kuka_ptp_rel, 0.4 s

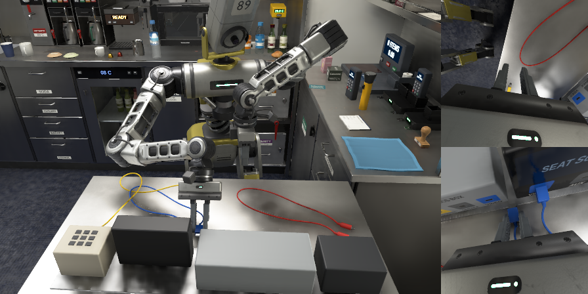R joints 60 29 -60 100 -147 93 -114, 558 -142 42, 56 -11 -82, -19 -98 0, 19. L joints 130 12 -121 111 124 -61 163, 350 18 108, 0 0 -100, 100 -10 0, 26. Torso joints 390. Base. Camera 1204 -165 676, -85 11 -52, 13 99 -1

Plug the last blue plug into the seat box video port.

R: PTP_REL {A1 2.77, A2 -2.85, A3 -3.49, A4 -2.71, A5 0.63, A6 -0.45, A7 2.45}
R: GRIP(0.0)
